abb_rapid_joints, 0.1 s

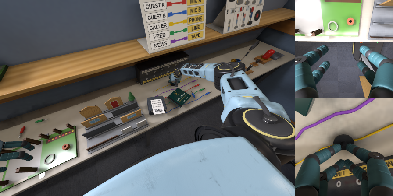R joints 72 55 -107 57 80 -39 -46, 580 -513 793, 36 -20 -91, 50 86 1, 8, tips 18 -12 130, 19 12 131, -19 7 131, -19 -5 130. L joints 122 96 -119 126 89 -94 121, 351 378 1000, 0 0 -100, 0 -100 0, 59, tips 19 38 131, 19 -38 131, -19 -38 131, -19 38 131. Torso joints 723. Base. Head -26 54. Camera 118 -32 1413, 52 -26 -81, -44 -90 0
T_ROB_R: MoveAbsJ [72.4,55.1,-106.5,57.0,79.8,-38.9,-45.9], vmax, fine, tool0;
T_ROB_R: g_MoveTo 7.6;
T_ROB_R: Set_thumb [18.4,-12.1,130.5];
T_ROB_R: Set_index [18.6,11.7,130.7];
T_ROB_R: Set_middle [-18.6,7.1,130.6];
T_ROB_R: Set_ring [-18.6,-4.9,130.4];
T_ROB_L: MoveAbsJ [122.2,95.7,-118.9,126.3,89.5,-94.3,121.4], vmax, fine, tool0;
T_ROB_L: g_MoveTo 59.3;
T_ROB_L: Set_thumb [18.6,37.9,131.0];
T_ROB_L: Set_index [18.6,-37.5,131.0];
T_ROB_L: Set_middle [-18.6,-37.5,131.0];
T_ROB_L: Set_ring [-18.6,37.8,131.2];
Set_torso [722.9];
Set_base [0.0,0.0,0.0];
Set_head [-26.1,54.4];

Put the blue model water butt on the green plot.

T_ROB_R: MoveAbsJ [74.8,57.8,-107.0,61.4,78.3,-40.9,-44.4], vmax, fine, tool0;
T_ROB_R: g_MoveTo 0.0;
T_ROB_R: Set_thumb [18.4,-2.3,127.0];
T_ROB_R: Set_index [18.6,-4.2,124.0];
T_ROB_R: Set_middle [-18.6,-6.8,123.3];
T_ROB_R: Set_ring [-18.6,9.1,123.1];
T_ROB_L: MoveAbsJ [122.2,95.8,-118.9,126.4,89.4,-94.4,121.3], vmax, fine, tool0;
T_ROB_L: g_MoveTo 59.9;
T_ROB_L: Set_thumb [18.6,38.2,131.0];
T_ROB_L: Set_index [18.6,-37.8,131.1];
T_ROB_L: Set_middle [-18.6,-37.8,131.1];
T_ROB_L: Set_ring [-18.6,38.4,131.2];
Set_base [0.1,0.1,0.0];
